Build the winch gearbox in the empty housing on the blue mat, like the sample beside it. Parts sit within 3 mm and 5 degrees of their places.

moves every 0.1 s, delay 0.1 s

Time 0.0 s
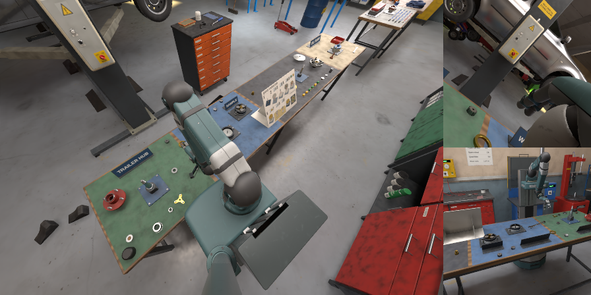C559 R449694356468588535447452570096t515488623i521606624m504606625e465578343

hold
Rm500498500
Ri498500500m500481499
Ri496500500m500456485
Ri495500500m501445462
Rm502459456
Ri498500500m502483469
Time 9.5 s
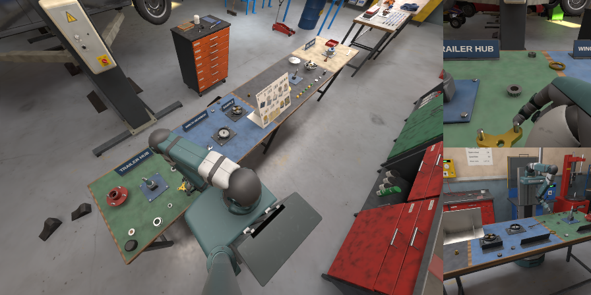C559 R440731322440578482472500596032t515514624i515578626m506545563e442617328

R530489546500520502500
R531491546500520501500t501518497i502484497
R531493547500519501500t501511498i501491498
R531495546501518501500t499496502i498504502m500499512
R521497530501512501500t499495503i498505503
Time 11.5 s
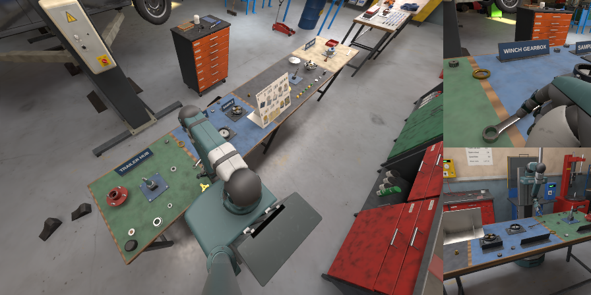C559 R462727345442581505506498600051t515502624i515592625m506544575e467612354

R508504482500493493500
R507503483500493493500
R507503483500493494500
R507504483500493494500
R507504483500493494500
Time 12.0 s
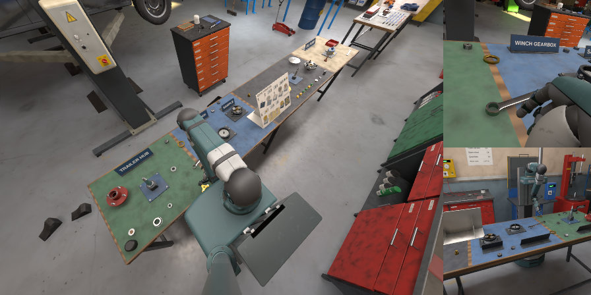C559 R467730336453588499494498600052t515501624i515592625m506544575e465615353

R507504483500493494500
R507504484500493494500
R506505485500493494500
R505504486500493495500
R504503489500494496500
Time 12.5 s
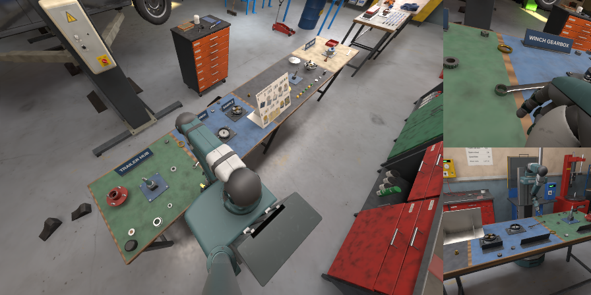C559 R471732327463593494481499598052t515501624i515592625m506544575e463619351

R503502492500496497500
R503502493500497498500
R503502494500497498500
hold
hold
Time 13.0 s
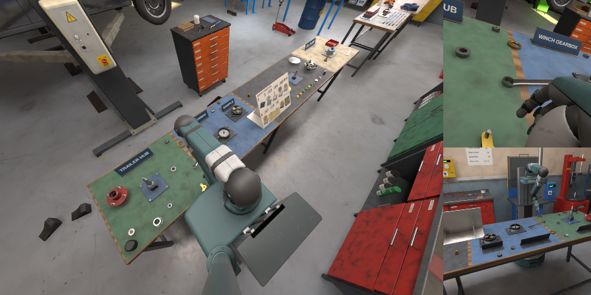C559 R473733323468594492474500597052t515501624i515592625m506544575e461621349

hold
R492512497500496500500t500506500i500493500
R484523494500492500500
R483526494500492499500t500506500i500493500
R487521496500494499500t500506500i500494500
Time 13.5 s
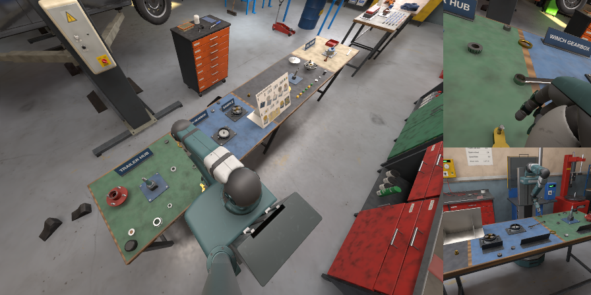C559 R469740322469594489467500595044t515506624i516586625m506544575e458625346

R494512498500497500500t500505500i500494500
Rt500505500i500494500
Rt500504500i500495500
Rt500504500i500495500
R500500500t500503500i500497500m500500499
Rt501509499i501491499m500500497
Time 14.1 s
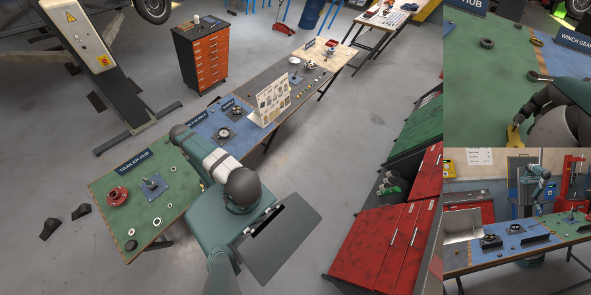C559 R466744321470595488464500593034t515512624i515578625m506544574e455628343

Rt501515499i501485498
Rt501516499i501484498m500500497
Rt501518498i501483497m500500497
Rm500500497
Ri502483497m500500497
Rm500500497
R500498500
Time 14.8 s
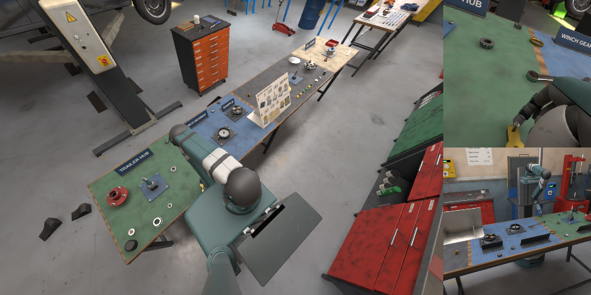C559 R466744321470595488464500593032t515513625i515577625m506544569e455628343

R500496500m500500497
R500492500
R500488500m500500497
R500486500
R500487500
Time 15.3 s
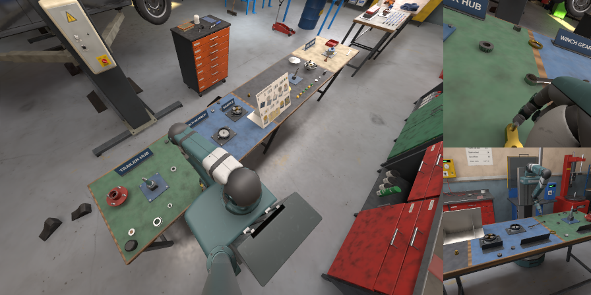C559 R466741321470595488464500593032t515513625i515577625m506544564e455625343

R500492500
R500497500
hold
hold
R502493507500503500500
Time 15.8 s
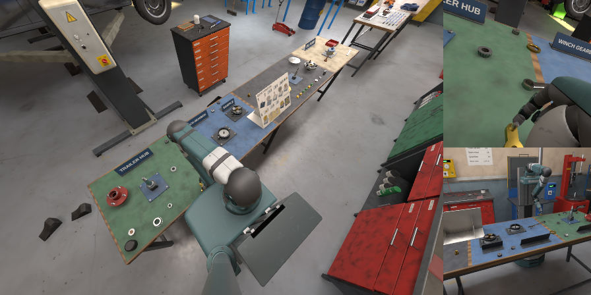C559 R466737321470595488464500593032t515513625i515577625m506544563e455622343

R505486517500506499500
R510483533501511499500
R515484545501515499500
R517485551500516498500
R517486553500515498500
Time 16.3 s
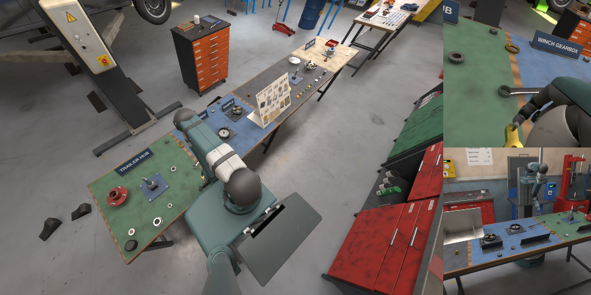C559 R470731333469595493478500598032t515513625i515577625m506544563e465612353

R517489554501514498500
R518491554501512498500
R518493554501510498500
R518495554500509498500
R518497554500509498500
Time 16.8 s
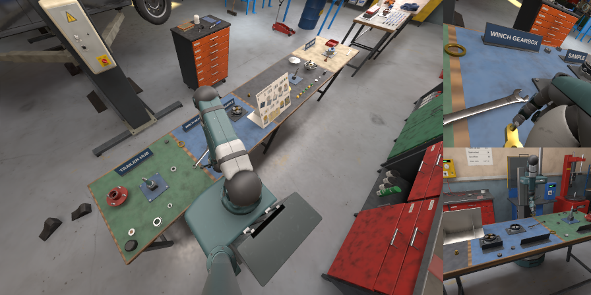C559 R478726361471596501501500600032t515513625i515577625m506544563e486594361

R519498554501508498500
R519499554501506498500
R518499554500505498500
R518497555500505498500
R518496555500505498500
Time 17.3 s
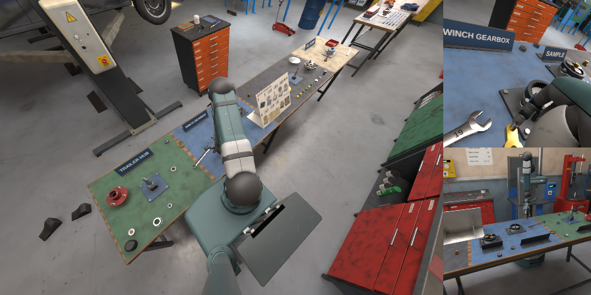C559 R487726389475597504514500599032t515513625i515577625m506544563e499588363

R518495554500504498500
R518495553500503498500
R518495553501503498500
R517496550501503498500
R513501537
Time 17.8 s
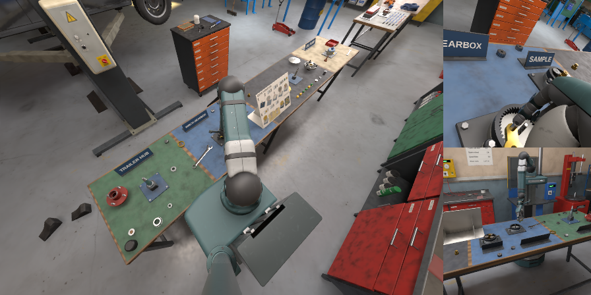C559 R496724418478597505520500598032t515513625i515577625m506544563e507588364

R508506522500501499500
R505506510
hold
hold
hold
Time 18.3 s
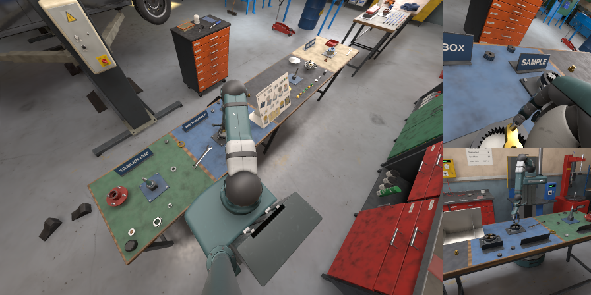C559 R500725429479598505522499597032t515513625i515577625m506544563e510593365

R502503502
R503506504499500500500
R503506503498500500500
R501504501499500500500
R500503500
